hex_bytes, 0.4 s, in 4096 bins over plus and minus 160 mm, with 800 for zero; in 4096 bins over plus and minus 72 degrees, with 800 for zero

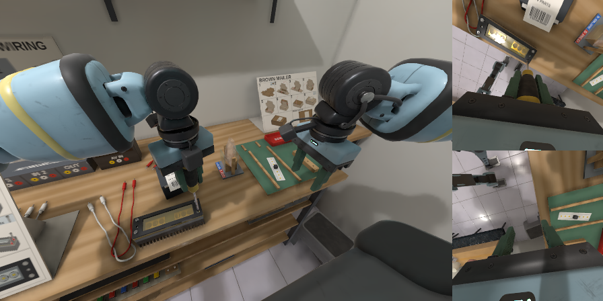R 196 282 248, 0 100 0, -35 0 93, 55. L -82 279 228, 1 100 -2, 78 1 62, 29. Base. Head -21 39. Camera 473, 0 63 78, 100 0 0

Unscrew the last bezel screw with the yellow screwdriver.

8008008008008008007F57FD7E07FF7F07FD253FFF800800800800800
